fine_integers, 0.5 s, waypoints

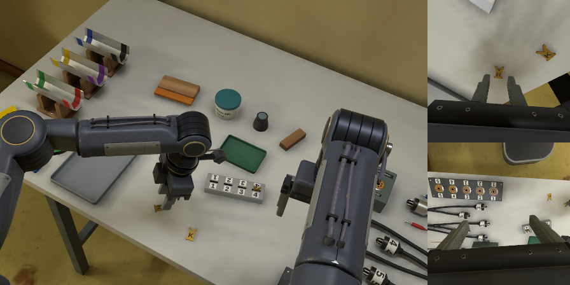R 430 -314 271, 0 0 -100, 0 100 0, 110. L 499 -1 42, -14 22 -97, -83 -56 0, 31. Camera -21 -249 989, 59 17 -79, 35 -94 6
42970,-31371,27078,-2,-31396,-25,11000,49913,-111,4246,-26477,14047,3470,3125

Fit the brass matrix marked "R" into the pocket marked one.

42972,-31380,27071,-2,-31405,-14,11000,49891,-169,1394,-26498,14155,3473,2725
